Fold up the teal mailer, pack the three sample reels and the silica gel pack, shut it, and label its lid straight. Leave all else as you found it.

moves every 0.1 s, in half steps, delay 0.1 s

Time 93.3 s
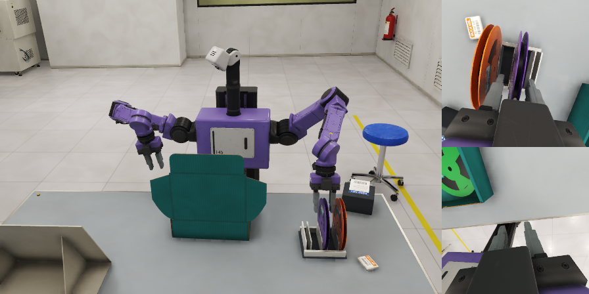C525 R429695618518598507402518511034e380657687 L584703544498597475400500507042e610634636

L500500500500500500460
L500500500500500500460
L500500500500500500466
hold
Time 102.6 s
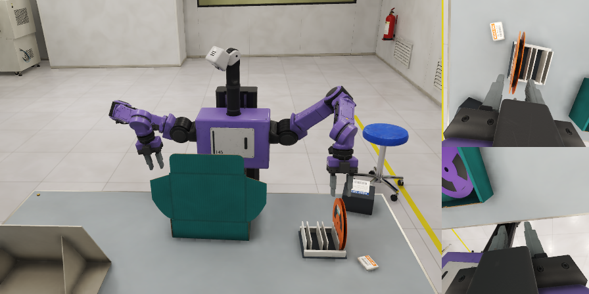C525 R429695618518598507402518511034e380657687 L598690547498597475400500507042e616635643

L499586477
L498562485
hold
hold
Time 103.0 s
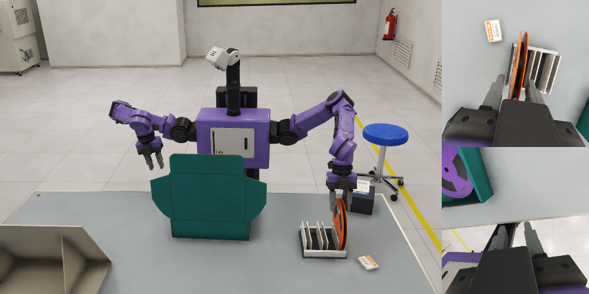C525 R429695618518598507402518511034e380657687 L597703543498597476400500507042e616638638

hold
hold
L501500498500500500460
L501500498500500500460
L500500500500500500460
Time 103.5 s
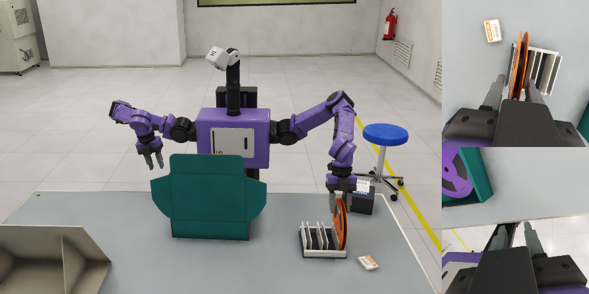C525 R429695618518598507402518511034e380657687 L597704543498597475400500507042e616638638

L500500500500500500484
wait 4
L500470500
L499438502e495490509
L491394508e487476515
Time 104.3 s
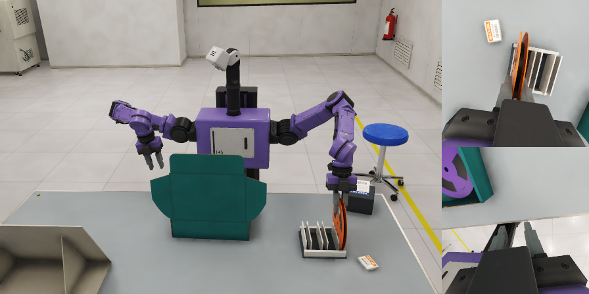C525 R429695618518598507402518511034e380657687 L597703543498597476400500507016e616638638

L476366519500500503500e480468520
L443366541507502517500
L405384566515506534500
L378416587521510545500
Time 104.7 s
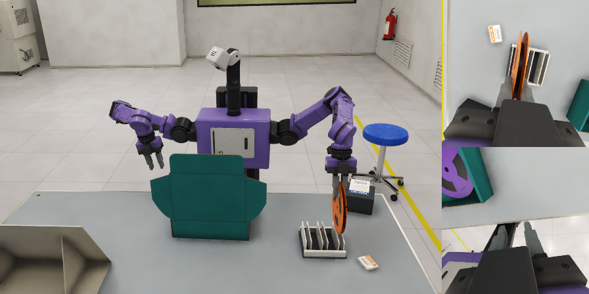C525 R429695618518598507402517511034e380657687 L594685546496597476400498507016e613634641

L363444598524510548500e512492532
L354464606526510549500e526506528
L350476608526510549500e543532514
L346486609526510552500e557558499
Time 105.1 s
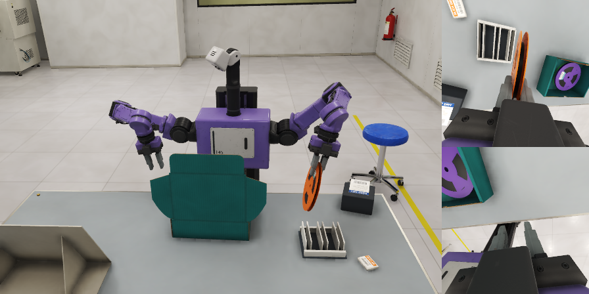C525 R429695618518598507402518511034e380657687 L574674560472595488404473510016e614632646

L347494605525510551500e560578481
L343504591522510548500e545574467
L340510573518508543500e519550461
L333520548514506536500e486518453
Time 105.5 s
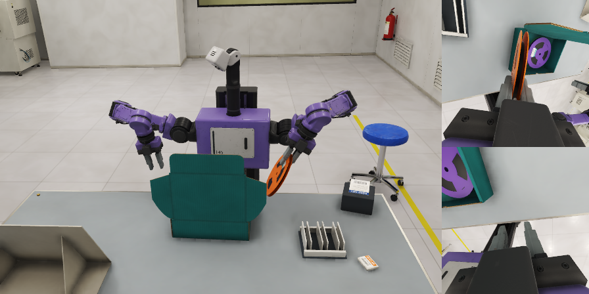C525 R429695618518598507402518511034e380657687 L549673576447585502415448510016e623641645

L329530525509502526500e460494446
L329538507504500522500
L330542497503500518500
L334542492501500520500
